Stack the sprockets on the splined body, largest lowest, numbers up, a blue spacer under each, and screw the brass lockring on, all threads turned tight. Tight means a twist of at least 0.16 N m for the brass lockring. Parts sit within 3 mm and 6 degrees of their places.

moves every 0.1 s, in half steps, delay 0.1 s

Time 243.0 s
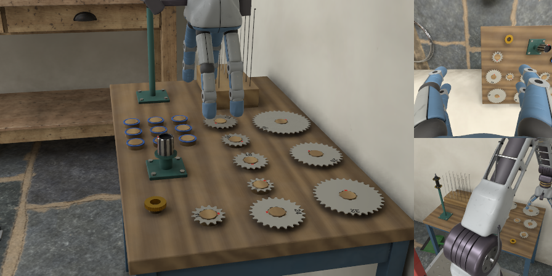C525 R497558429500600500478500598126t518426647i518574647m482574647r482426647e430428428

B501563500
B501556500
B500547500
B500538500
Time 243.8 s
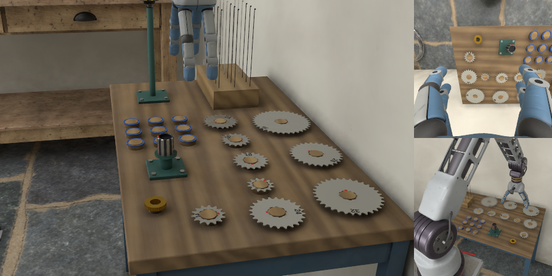C525 R491558460500600500478500598126t518426647i518574647m482574647r482426647e424428459

hold
hold
hold
R499500506500506500500t500503500i500497500m500497500r500503500
R496500511500514500500t500506500i500494500m500494500r500506500
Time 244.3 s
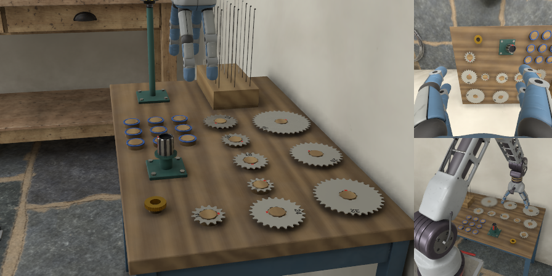C525 R491558460500600500479500598126t518427647i518573647m482573647r482427647e424428459

R495500517500522500500t500509500i500491500m500491500r500509500
R492500521500528500500t500510500i500490500m500490500r500510500
R491500527500530500500t500509500i500490500m500490500r500510500
R491500531500530500500t500507500i500490500m500490500r500510500
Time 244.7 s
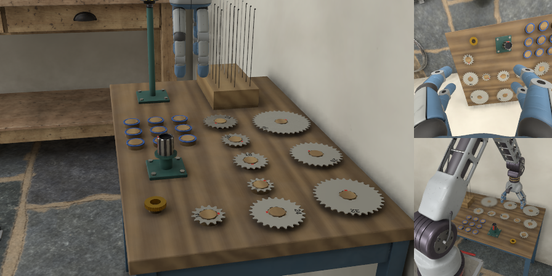C525 R489558464500600500497500600105t518439647i518561647m482561647r482439647e423427461

R490500535500530500500t500505500i500489500m500489500r500511500
R487500538500530500500t500505500i500489500m500489500r500511500
R486500544500528500500t500506500i500489500m500489500r500511500
R486502546500528500500t500507500i500489500m500489500r500511500
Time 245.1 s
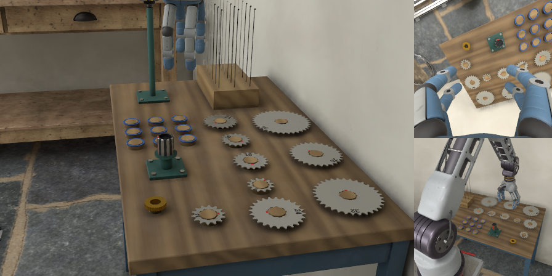C525 R487558471500600500516500599088t518445647i518549647m482549647r482451647e422427464

R485502550500530500500t500508500i500489500m500489500r500511500
R483502550500530500500t500509500i500489500m500489500r500511500
R483502552500530500500t500509500i500489500m500489500r500511500
R483502552500530500500t500509500i500495500m500495500r500505500
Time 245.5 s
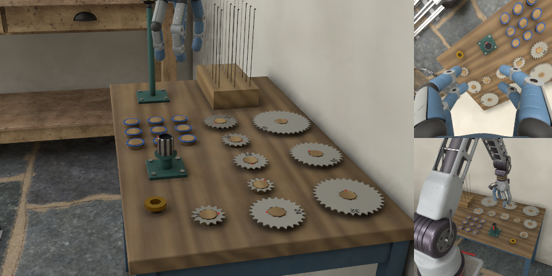C525 R484558482500600499539500592061t518457647i518535647m482535647r482465647e421426471

R485500552502528500500t500509500i500495500m500495500r500505500
R485500552502528500500t500509500
R485500550500530500500t500505500
R483500552500530500500t500501499i500498499m500498499r500502499
